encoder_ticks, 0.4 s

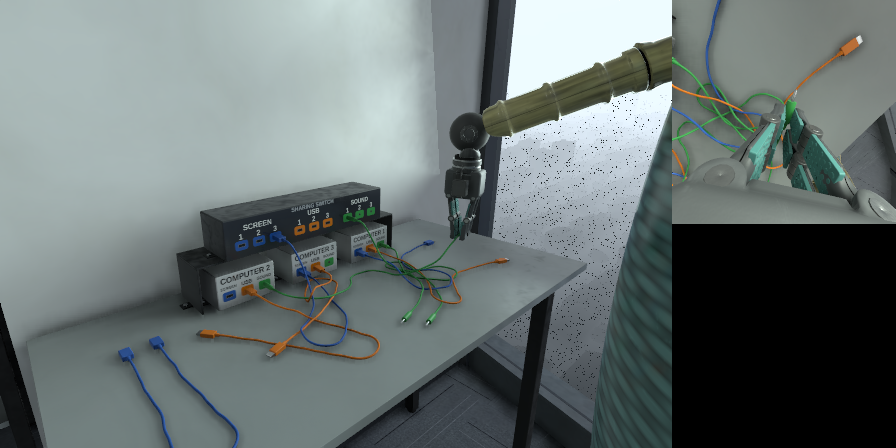R joints 125 57 41 107 -77 -67 103, 708 -391 117, 1 0 -100, -90 -43 -1, 9. Torso joints 621. Camera 79 353 430, 81 -50 -30, -53 -85 -2
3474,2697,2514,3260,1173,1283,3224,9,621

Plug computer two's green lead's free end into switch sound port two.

3438,2621,2582,3198,1217,1259,2927,0,621
